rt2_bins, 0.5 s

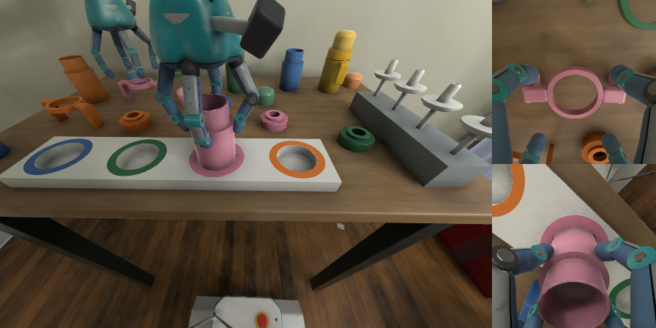R 352 55 882, 0 -1 -100, 3 100 -1, 54, tips 0 -33 123, 33 0 123, 0 35 123, -34 0 123. L 603 296 881, 0 -1 -100, 69 -72 1, 87, tips 0 50 123, 50 0 123, 0 -50 123, -50 0 123. Base. Camera 159 3 1001, 70 2 -71, 3 -100 0

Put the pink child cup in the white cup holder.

0 128 128 124 128 128 128 176 128 126 130 131 128 130 127 132 130 124 128 129 128 128 125 128 128 128 90 128 124 128 125 128 128 128 131 128 131 128 128 128 128 128
